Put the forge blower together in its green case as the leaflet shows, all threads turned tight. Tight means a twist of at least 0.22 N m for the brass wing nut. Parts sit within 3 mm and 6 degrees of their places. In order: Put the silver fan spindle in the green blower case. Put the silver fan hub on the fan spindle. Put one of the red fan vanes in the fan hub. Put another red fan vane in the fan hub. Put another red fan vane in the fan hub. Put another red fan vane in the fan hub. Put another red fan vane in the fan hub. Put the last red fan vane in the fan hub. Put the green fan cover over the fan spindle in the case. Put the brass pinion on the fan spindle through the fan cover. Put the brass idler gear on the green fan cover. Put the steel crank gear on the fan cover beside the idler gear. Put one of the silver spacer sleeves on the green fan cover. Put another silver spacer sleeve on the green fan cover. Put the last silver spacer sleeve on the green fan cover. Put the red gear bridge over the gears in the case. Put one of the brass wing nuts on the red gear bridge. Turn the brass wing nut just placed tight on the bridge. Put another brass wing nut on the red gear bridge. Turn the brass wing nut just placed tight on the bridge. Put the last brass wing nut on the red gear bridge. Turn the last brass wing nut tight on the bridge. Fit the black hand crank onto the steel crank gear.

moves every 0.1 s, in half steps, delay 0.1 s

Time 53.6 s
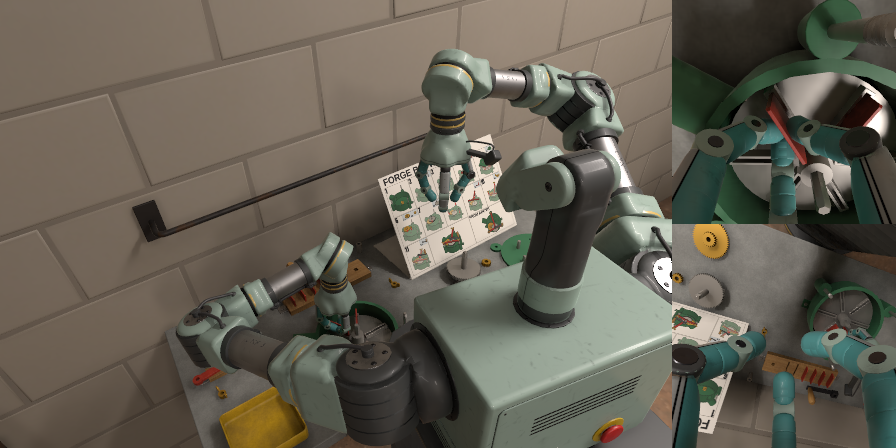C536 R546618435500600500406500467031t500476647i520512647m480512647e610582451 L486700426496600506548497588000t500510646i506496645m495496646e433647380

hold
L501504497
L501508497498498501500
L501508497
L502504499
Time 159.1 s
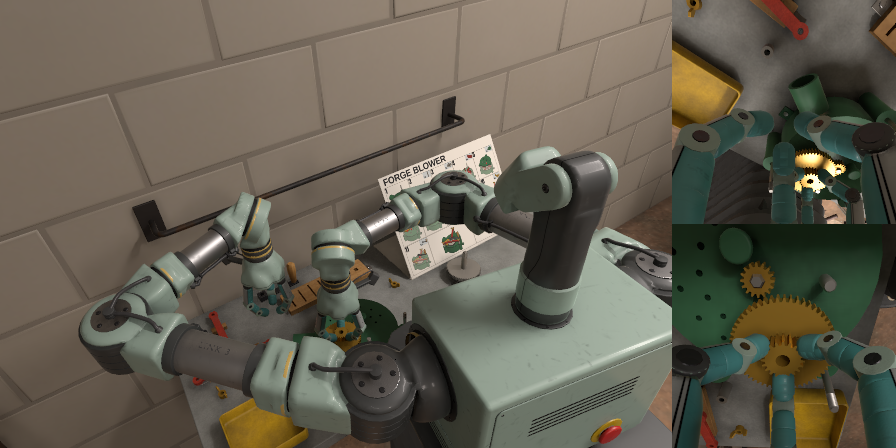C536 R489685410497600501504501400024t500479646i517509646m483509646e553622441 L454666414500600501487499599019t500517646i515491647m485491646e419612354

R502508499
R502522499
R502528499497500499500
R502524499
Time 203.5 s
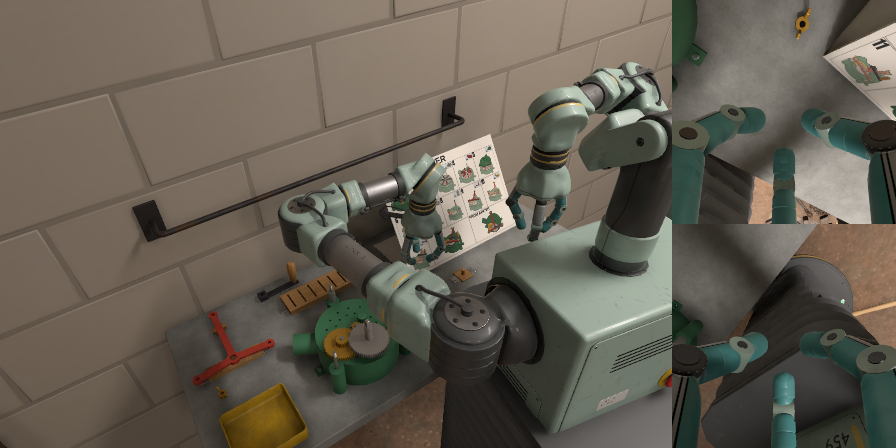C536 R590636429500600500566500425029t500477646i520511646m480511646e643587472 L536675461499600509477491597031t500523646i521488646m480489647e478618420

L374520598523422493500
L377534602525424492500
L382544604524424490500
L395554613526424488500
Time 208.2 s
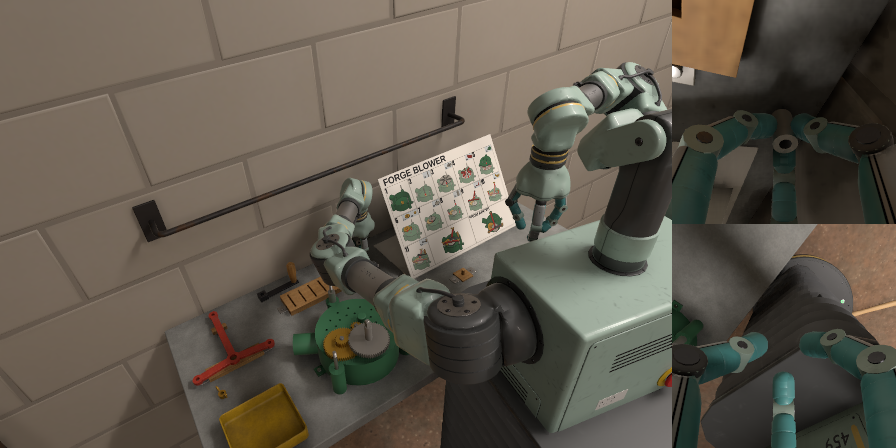C536 R590636429500600500566500425029t500477646i520511646m480511646e643587472 L500707513498595530401493514012t500515646i512493646m488493645e490646425

L503478497508500504500i491506495m509504496
Lt500494497m508504496
Li491505495m508503496
hold
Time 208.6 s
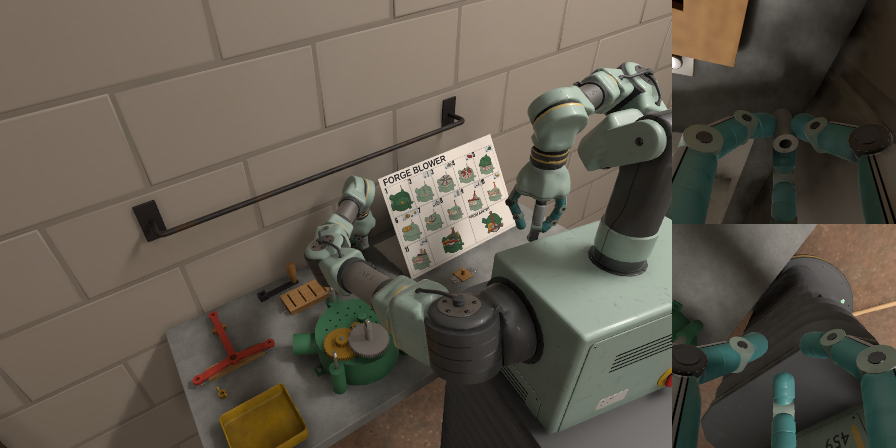C536 R590636429500600500566500425029t500477646i520511646m480511646e643587472 L500704513495594534401490514013t500515646i513493646m488493645e487645424

Lm507503496
hold
L501494496m508504496
L500486487t500493497i490506495
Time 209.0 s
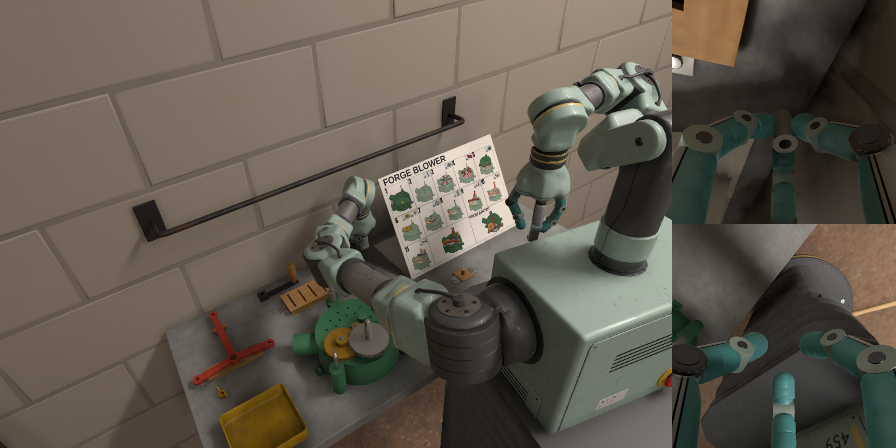C536 R590636429500600500566500425029t500477646i520511646m480511646e643587472 L500704513495594534401490513013t500515646i513493646m488493645e487645424

L499476471i489506494m509505496
L500468441
L500462408
L500458374
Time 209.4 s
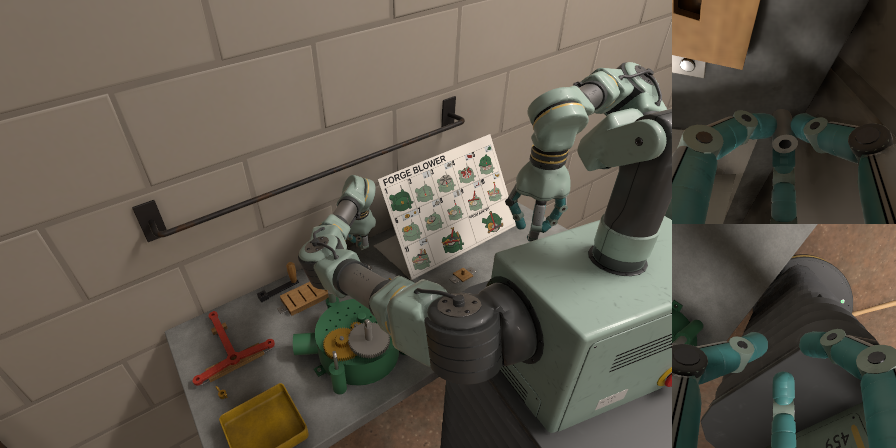C536 R590636429500600500566500425029t500477646i520511646m480511646e643587472 L500701510495594535401490513013t500515646i513492646m488493645e483644421

L499456351t500494497i490506495m508503496
L500454339
L500456332498502501500
L499458337495512504500
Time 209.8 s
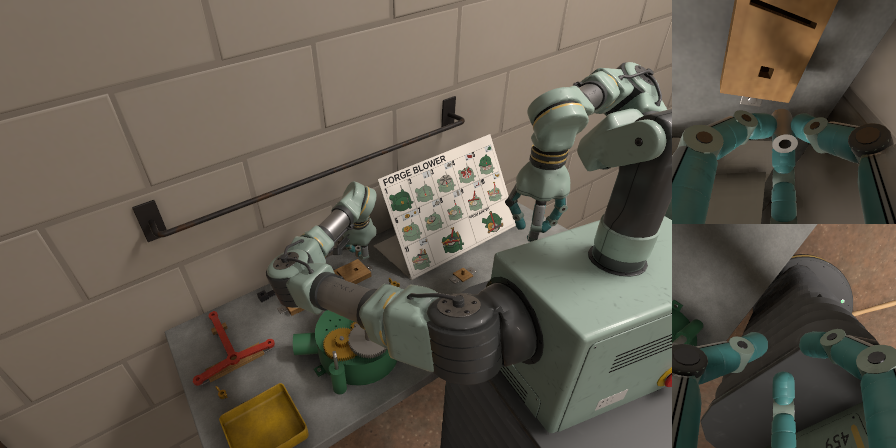C536 R589636428500600500566500425029t500477646i520511646m480511646e643587472 L500695489495593535401490513013t500515646i513492646m488493646e468642407

L500460345492524507500i491506495
L497464365488542510500
L496468382485556513500
L495472397484568516500
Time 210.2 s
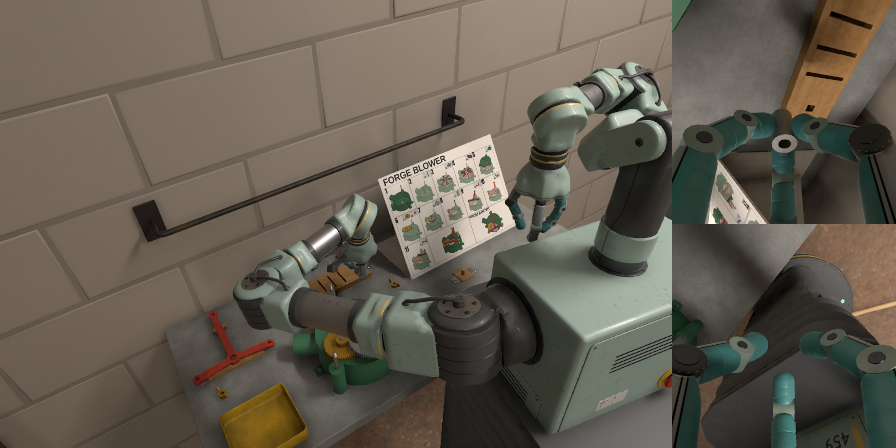C536 R589636428500600500566500425029t500477646i520511646m480511646e643587472 L499689465496594533404487523013t500515646i513493646m488493645e457638391

L494472408482572516500
L494472414482574516500
L493474418483576514500
L493474423485576513500
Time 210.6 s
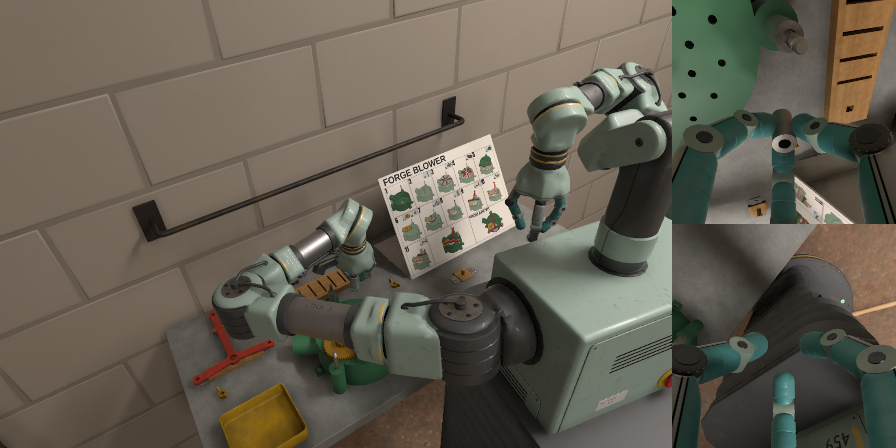C536 R589636429500600500566500425029t500477646i520511646m480511646e643587472 L498685449498596526420483558013t500515646i513493646m489493645e452631382

L491476425487576511500
L492474427486576509500
L490474428486576509500
L489474430487578506500
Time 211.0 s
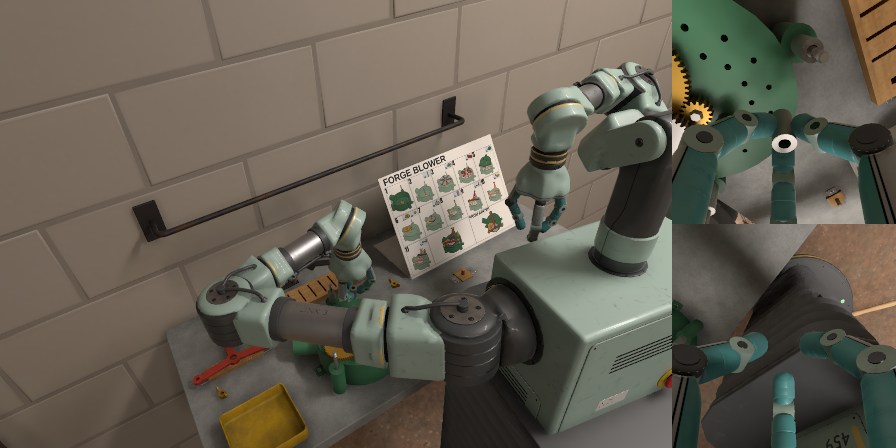C536 R589636428500600500566500425029t500477646i520511646m480511646e643587472 L496682437501598519452484586013t500515646i513493646m489493645e449626373

L489474430487578506500
L487474431489578504500i490505495
L486474429488578502500
L484474428490578501500
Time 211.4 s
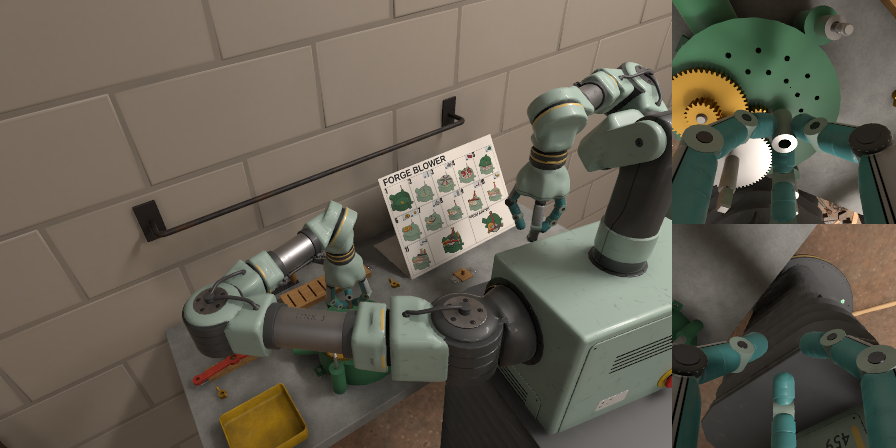C536 R589636428500600500566500425029t500477646i520511646m480511646e643587472 L494678426504599511492489599013t500515646i513493646m488493645e448622365

L484474428491578499500
L481472426491578499500
L480474422491576497500
L479476421492576494500
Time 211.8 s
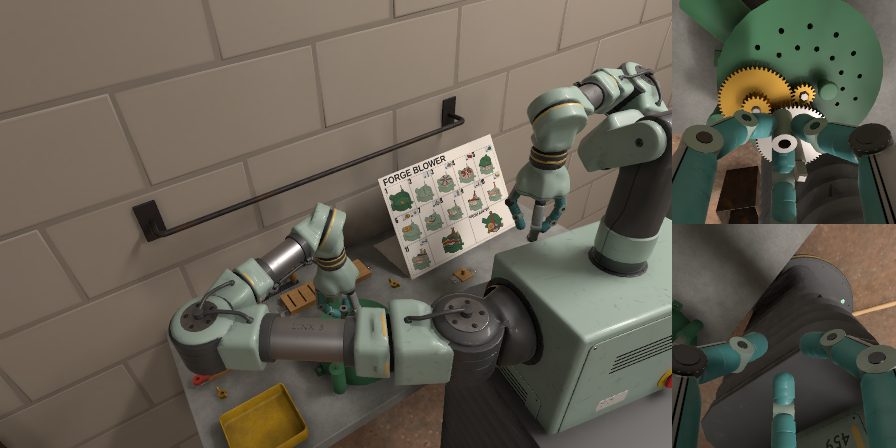C536 R589636428500600500566500425029t500477646i520511646m480511646e643587472 L491674415507600503533494594013t500515646i513493646m488493645e447619355

L481480418494574494500
L482488422494566494500
L484498430494556494500
L488512447494542495500
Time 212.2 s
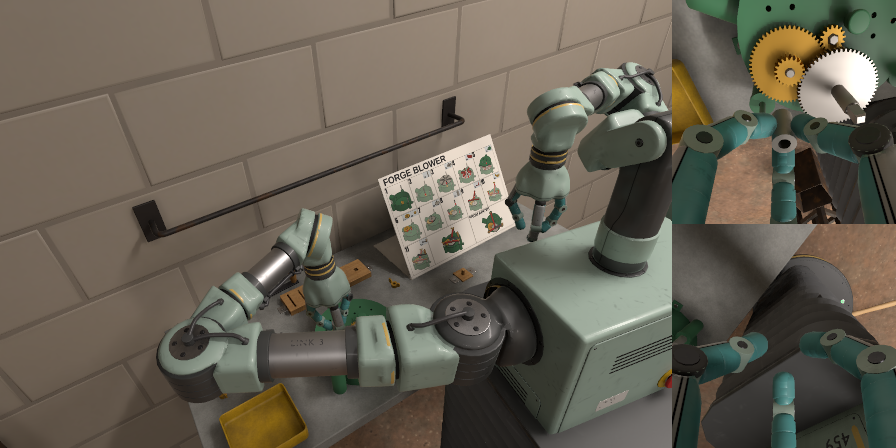C536 R589636428500600500566500425029t500477646i520511646m480511646e643587472 L487671402510599496567496574013t500515646i513493646m488493645e447618344

L494522466497530497500
L497520484
hold
Li489505494m507503497
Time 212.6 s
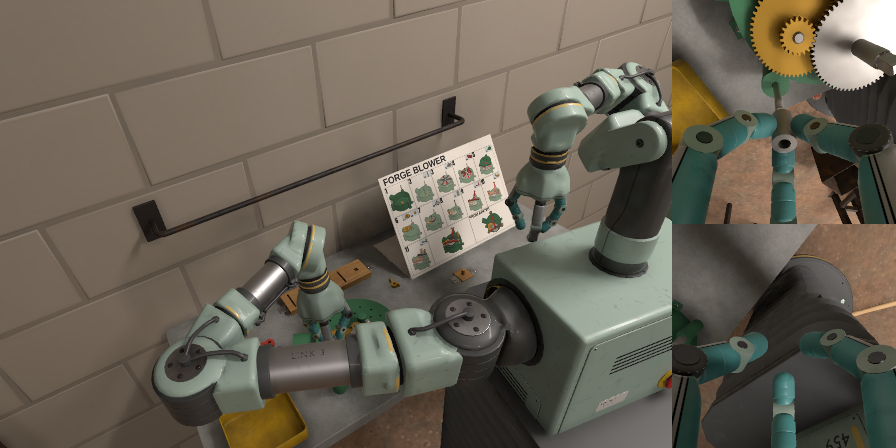C536 R589636428500600500566500425029t500477646i520511646m480511646e643587472 L486674395511599492580496560013t500515646i513493646m488493645e448620338

hold
hold
hold
hold
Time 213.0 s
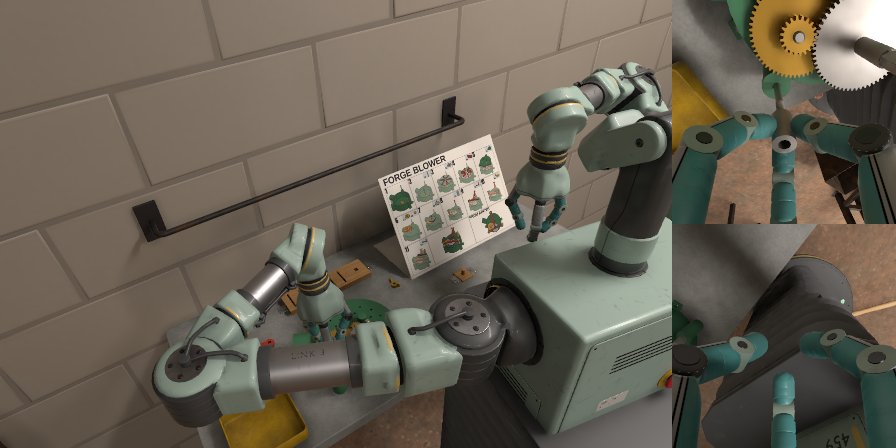C536 R589636429500600500566500425029t500477646i520511646m480511646e643587472 L486675395511599492581496559013t500514645i512492646m488492646e448620338

L504498501
hold
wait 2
Lt501495498i490506494
hold
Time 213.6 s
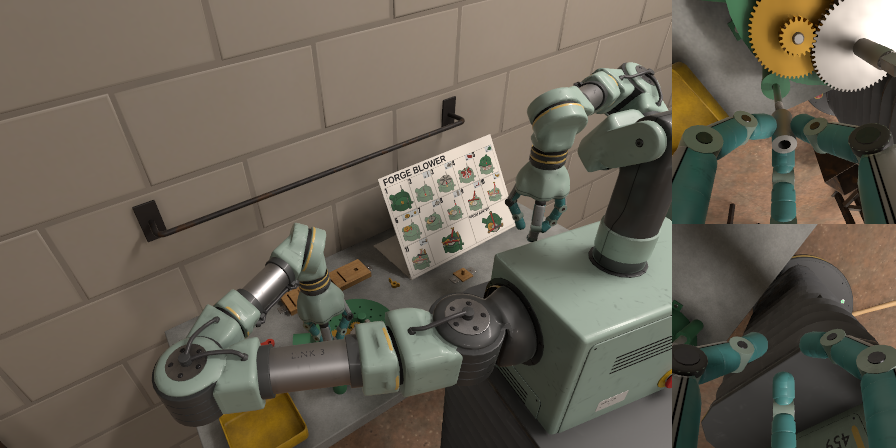C536 R589636429500600500566500425029t500477646i520511646m480511646e643587472 L486675396511599492581496559013t500514645i512492646m488492646e447620338

hold
L503498497497500503500
L503500497495500504500
L503504497
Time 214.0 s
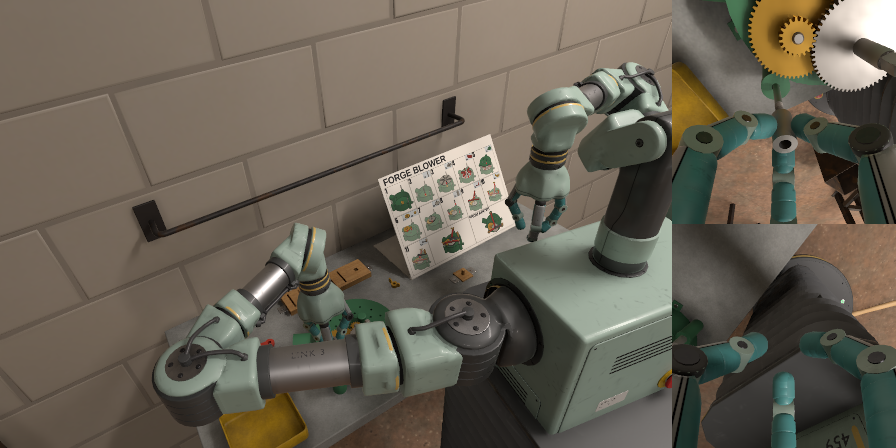C536 R589636428500600500566500425029t500477646i520511646m480511646e643587472 L486675395511599491581496559013t500515646i512492646m488493646e447620338

L504508499497500503500
L504510499
L504510499
L501508497
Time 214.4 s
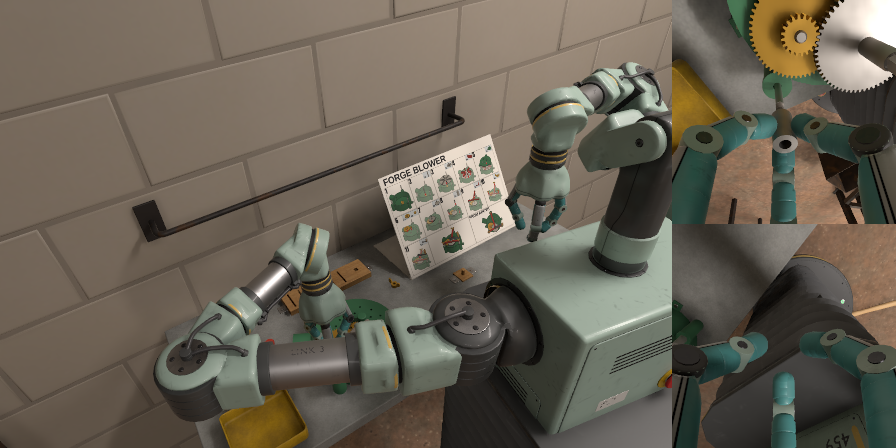C536 R589636429500600500566500425029t500477646i520511646m480511646e643587472 L486676395509599489581499559013t500515646i512492646m488493646e447620340

L501506497i491505496
L501504497
hold
hold
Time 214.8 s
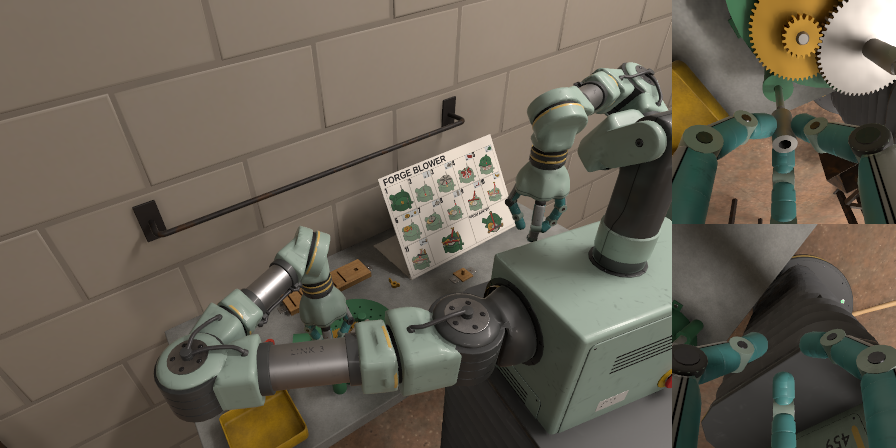C536 R589636429500600500566500425029t500477646i520511646m480511646e643587472 L486678395509599489581499559013t500515646i513492646m488493646e447620340

Lt501496498i491505495m507503497
Lm506503497
hold
L504500499
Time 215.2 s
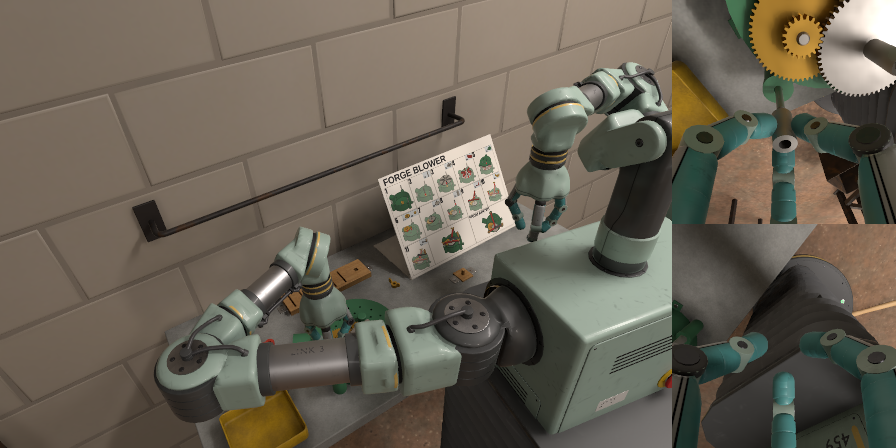C536 R589636429500600500566500425029t500477646i520511646m480511646e643587472 L486678395509599489581499559013t500515646i513493646m488493646e447620340

L504512499
L502526499t501495498i490505495m507503497
L502538499497500499500
L502544499
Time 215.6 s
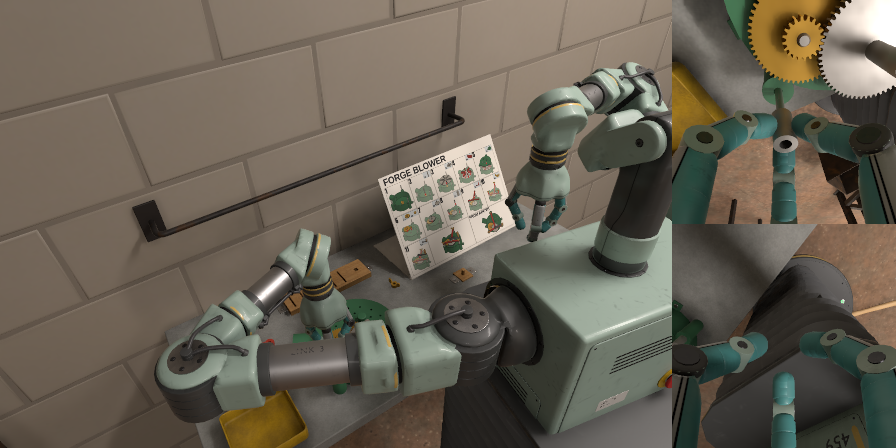C536 R589636428500600500566500425029t500477646i520511646m480511646e643587472 L486680395509599489581499559013t500515646i513493646m488493646e447621340

L502542499497500499500
L502536499
L504530499
L504524499
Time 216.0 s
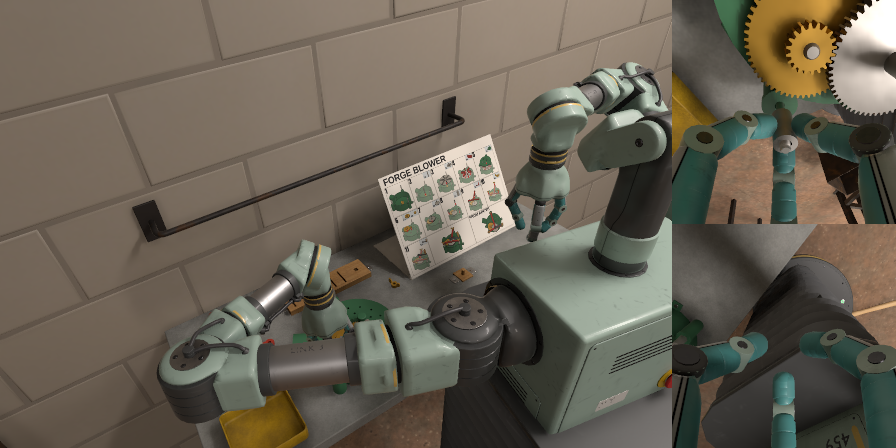C536 R589636429500600500566500425029t500477646i520511646m480511646e643587472 L486687395510599488581499559013t500515646i512493646m488493646e447622341

L504516499
Li492505495m507502497
hold
hold
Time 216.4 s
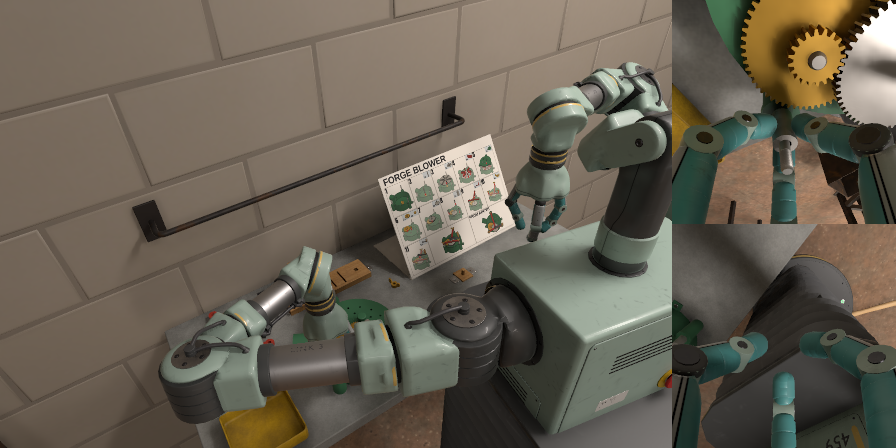C536 R589636429500600500566500425029t500477646i520511646m480511646e643587472 L486690395510599488581499559013t500515646i513492646m488493646e447623341

Lt500497499i494504497m505502498
Lt500499499i498501499m501501499
L502496499t500501500i501500500m499500500
Lt500502500i501499500m498499500
Lt500504500i502499500m497498500
Lt500504500i503498500m496498500
Lt500505500i505497500m495497500
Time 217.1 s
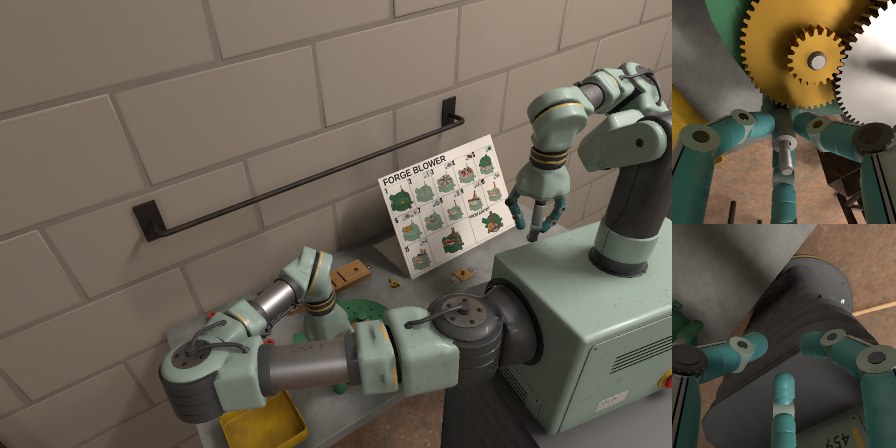C536 R589636428500600500566500425029t500477646i520511646m480511646e643587472 L486690395510599488581499559018t500517646i515491646m486492646e447623341

Lm496498500
hold
Lt500501501m498499501
hold
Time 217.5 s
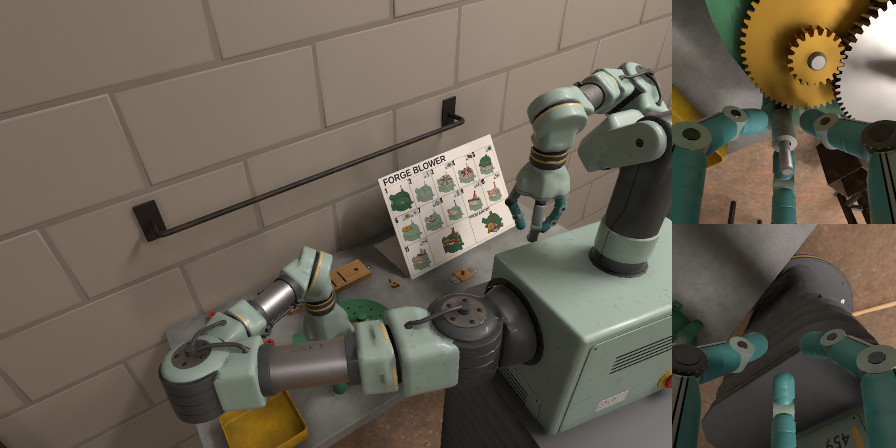C536 R589636428500600500566500425029t500477646i520511646m480511646e643587472 L486690395510599488581499559029t500523647i520488646m480489647e447623341

hold
L502494499
L502478499
L502458499
L502430499
L502408499500502500500
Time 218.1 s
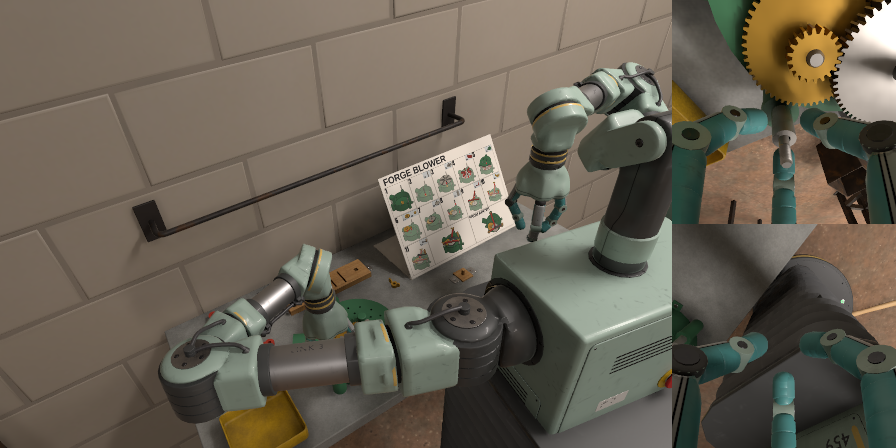C536 R589636428500600500566500425029t500477646i520511646m480511646e643587472 L486688396510599488581499559030t500523647i520488646m480488647e447623341

L498386501
L492370502501502502500e500462508
L483366505501502502500e501458510
L474370510
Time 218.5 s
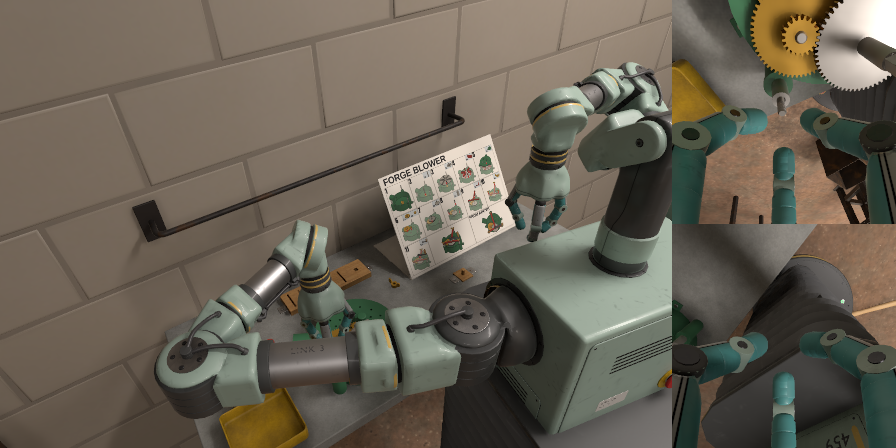C536 R589636428500600500566500425029t500477646i520511646m480511646e643587472 L485673396510599488581499558030t500523647i520488646m480488647e447619341

L461394514501502502500
L448420521
L433460525501502502500
L421494529501504502500
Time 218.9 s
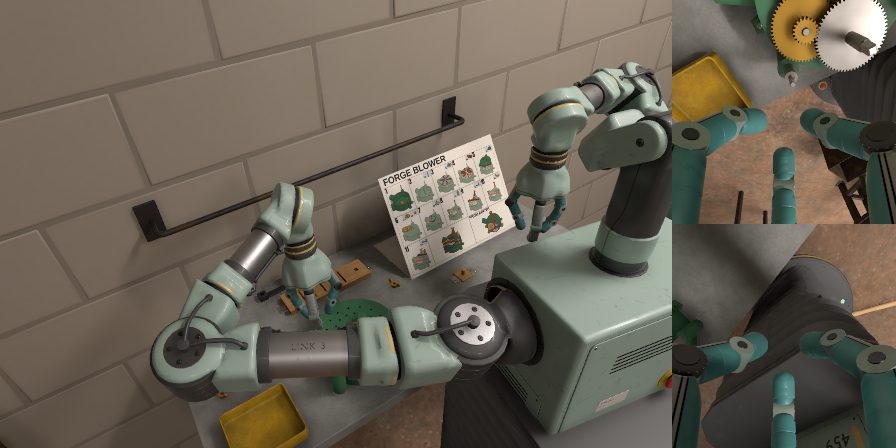C536 R589636429500600500566500425029t500477646i520511646m480511646e643587472 L479655398509599489582499558030t500523647i520488646m480488647e447613342

L410530534503504501500
L401554537503504503500
L395570539
L391578540504504505500
